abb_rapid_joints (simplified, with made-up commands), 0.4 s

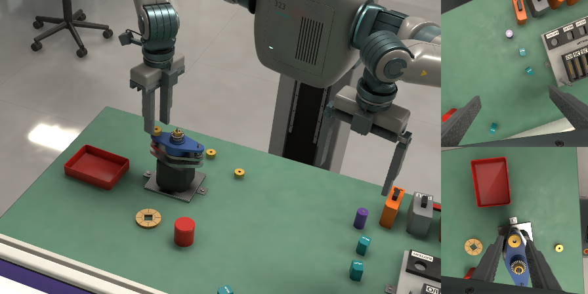R joints 132 17 -134 100 -50 62 150, 591 -102 166, -1 0 -100, -100 7 1, 42. L joints 119 54 -98 96 108 -103 42, 582 371 265, 0 0 -100, 0 100 0, 128. Torso joints 614. Camera 1545 633 1051, -68 -40 -62, -56 83 8
T_ROB_R: MoveAbsJ [131.8,17.0,-134.0,99.6,-49.8,61.5,149.8], v10, fine, tool0;
T_ROB_R: g_MoveTo 41.7;
T_ROB_L: MoveAbsJ [118.8,54.2,-98.3,95.7,108.1,-102.9,42.5], v10, fine, tool0;
T_ROB_L: g_MoveTo 128.0;
Set_torso [613.7];

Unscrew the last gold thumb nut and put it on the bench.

T_ROB_R: MoveAbsJ [131.0,16.6,-135.0,100.7,-51.2,59.0,151.7], v50, fine, tool0;
T_ROB_R: g_MoveTo 1.7;
